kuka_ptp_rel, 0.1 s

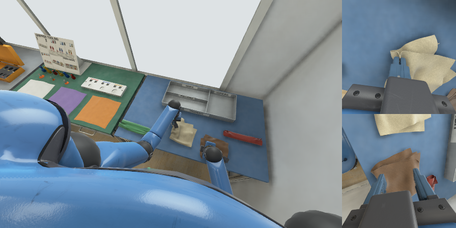R joints -25 -21 118 -10 -74 -65, 378 -122 98, 42 0 -91, 91 0 42, 60. L joints -12 14 76 0 -89 25, 513 126 45, 1 0 -100, 23 -97 0, 2. Torso joints 807. Base. Camera 95 20 897, 49 15 -86, 29 -96 0

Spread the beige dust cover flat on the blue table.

L: PTP_REL {A1 0.02, A2 -0.09, A3 0.80, A4 0.00, A5 -0.71, A6 -0.02}
L: GRIP(0.0)
